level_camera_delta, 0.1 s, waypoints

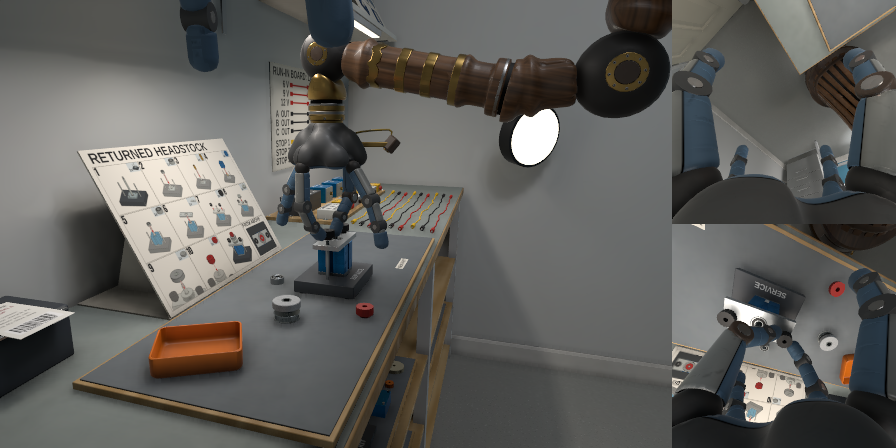R -14 192 789, 1 100 0, -67 0 -74, 18, tips 0 -18 179, 115 0 177, 1 19 179, -118 0 176. L -112 -47 249, 0 100 0, 15 0 99, 195, tips 0 110 179, 110 0 179, 0 -110 179, -110 0 179. Base. Camera 322, 0 23 97, 100 0 0

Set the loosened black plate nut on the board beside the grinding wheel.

R500500500500501500486t500505498i502500499m497492496r500500500 L500500500500500500500 B500500500
